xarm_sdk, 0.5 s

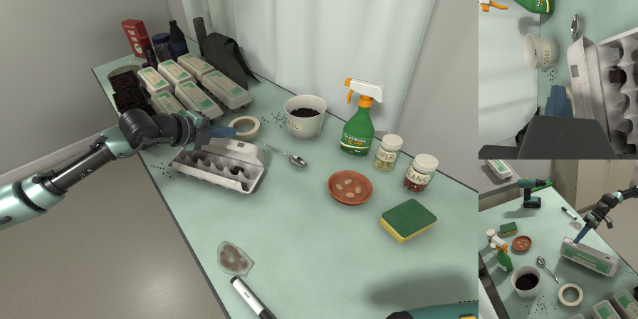R 361 334 161, 48 67 -56, -38 -42 -83, 0. Camera 542 -153 560, -24 68 -70, 97 20 -14
arm.set_servo_cartesian([361.4, 334.3, 160.9, -124.1, 3.2, -37.7])
arm.set_gripper_position(0)

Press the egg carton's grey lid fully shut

arm.set_servo_cartesian([358.6, 349.9, 131.7, -134.7, 2.4, -38.6])
arm.set_gripper_position(5)
